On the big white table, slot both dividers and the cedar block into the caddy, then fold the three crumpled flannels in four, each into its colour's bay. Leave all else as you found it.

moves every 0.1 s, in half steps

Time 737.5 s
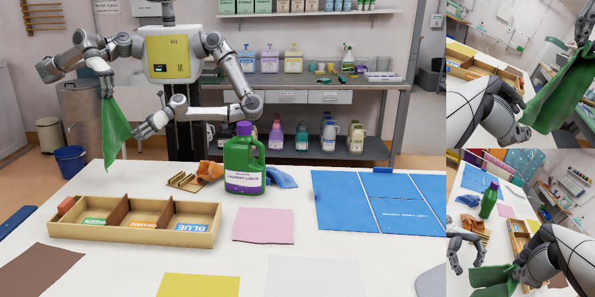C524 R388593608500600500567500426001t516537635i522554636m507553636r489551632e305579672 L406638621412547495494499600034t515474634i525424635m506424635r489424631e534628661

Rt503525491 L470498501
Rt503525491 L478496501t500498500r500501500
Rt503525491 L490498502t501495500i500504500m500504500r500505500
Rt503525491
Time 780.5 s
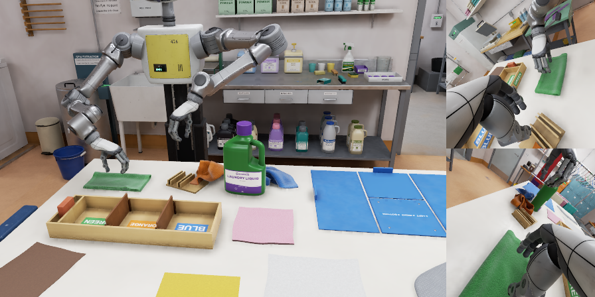C524 R387671598505600499599495484059t512513634i525588636m507589635r489589631e323620679 L458637601499600500580501561030t515472634i525426635m507426635r489426631e555550644

R498512501
R498524501500498500500
R497538499
R497544499
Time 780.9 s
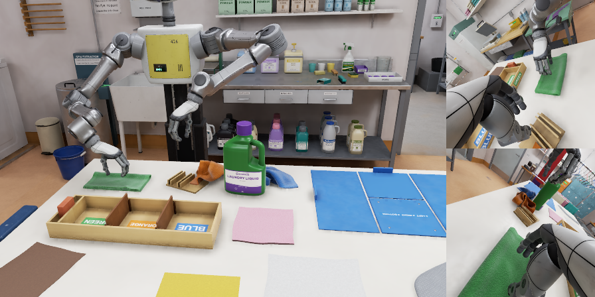C524 R386675598505600499599495485059t512513634i525588636m507589635r489589631e325621679 L458637601499600500580501561030t515472634i525426635m507426635r489426631e555550644

R497540499
R498530501
R501518502
R499510503
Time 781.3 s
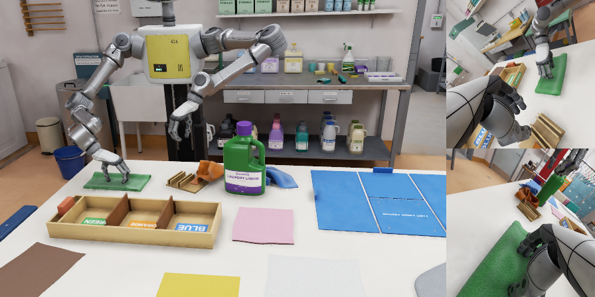C524 R386683598505600499599495485059t512513634i525588636m507588635r489589631e327623679 L458637601499600500580501561030t515472634i525426635m507426635r489426631e555550644

hold
hold
Rt501504500i500498500m500498500r500498500
R499504503t501507500i500495500m500495500r500495500
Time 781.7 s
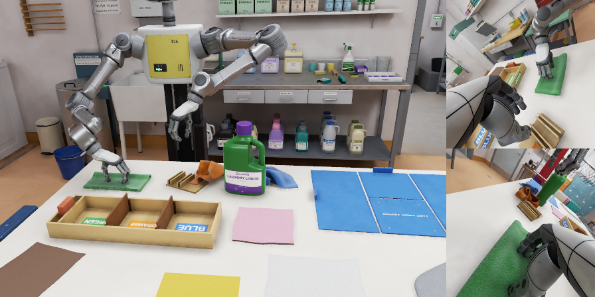C524 R386683598505600499599495485059t512513634i525588636m507588635r489589631e327623679 L458637601499600500580501561030t515472634i525426635m507426635r489426631e555550644

hold
Ri500495500m500495500r500495500
Ri500495500m500495500r500495500
Ri500495500m500495500r500495500
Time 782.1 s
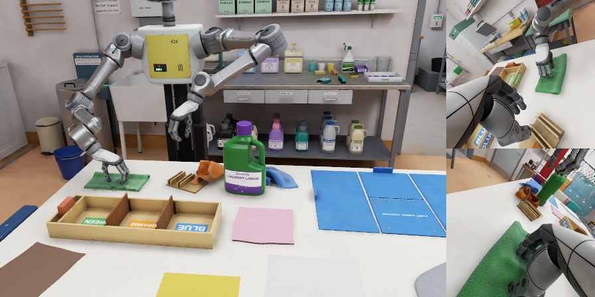C524 R386683598505600499599495485049t513516634i525582636m507582635r489581631e327623679 L458637601499600500580501561030t515472634i525426635m507426635r489426631e555550644

Rt501504500i500495500m500495500r500495500
Rt501505500i500494500m500495500r500495500
Ri500494500m500495500r500495500
Rt501505500i500494500m500495500r500495500
